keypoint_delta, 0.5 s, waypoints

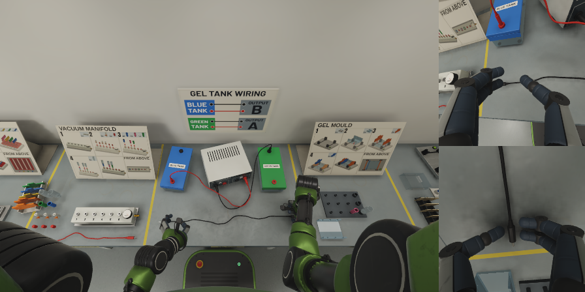R 346 979 227, 0 100 0, 4 0 100, 21, tips 0 -19 129, 12 19 131, -12 19 131. L -185 866 186, -21 68 70, 92 37 -9, 27, tips 0 23 145, 12 -21 147, -12 -22 147. Base. Head 0 57. Camera 1829, 0 84 54, 100 0 0

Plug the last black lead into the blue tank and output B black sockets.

R500503500500500511499500490t500505501i500493500m500493500 L501500500t500500500i500500500m500500500 B500500500 E504500
